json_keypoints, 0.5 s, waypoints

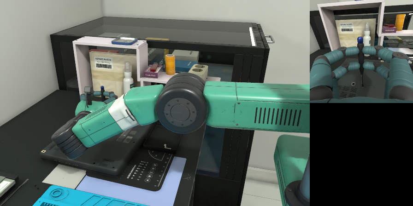R 289 693 907, 99 12 0, 12 -99 -1, 5, tips 18 -11 130, 18 10 130, -18 10 130, -18 -11 130. Camera -444 314 1280, 87 24 -44, 27 -96 0
{"arm": {"points": [169.5, 678.2, 907.1, 287.1, 705.4, 907.3, 290.1, 680.7, 907.0], "thumb": [18.3, -11.2, 129.7], "index": [18.4, 9.7, 130.4], "middle": [-18.4, 10.3, 130.1], "ring": [-18.4, -11.1, 129.6]}}

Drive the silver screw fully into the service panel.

{"arm": {"points": [175.1, 658.0, 916.0, 286.1, 704.9, 916.1, 292.3, 685.9, 916.1], "thumb": [18.3, -2.1, 124.6], "index": [18.4, -10.2, 113.4], "middle": [-18.4, -9.7, 114.1], "ring": [-18.4, 7.9, 117.6]}}
